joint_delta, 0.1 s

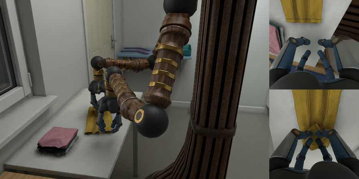R joints 52 25 -90 106 26 -104 73, 536 -88 862, 0 0 -100, 88 -47 0, 22, tips 0 -21 179, 21 0 179, 0 21 178, -21 0 179. L joints 83 44 -130 131 25 -97 122, 405 186 887, 12 4 -99, -48 -87 -10, 45, tips 0 32 179, 32 0 179, 0 -32 179, -33 0 179. Torso joints 509. Base. Camera 85 1178 1521, 17 -91 -38, -98 -18 -1

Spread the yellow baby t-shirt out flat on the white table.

R525505493496500503480501i500500500m500500500r500500500 L500500500500500500500501t500500500m500500500r500500499 B500500500
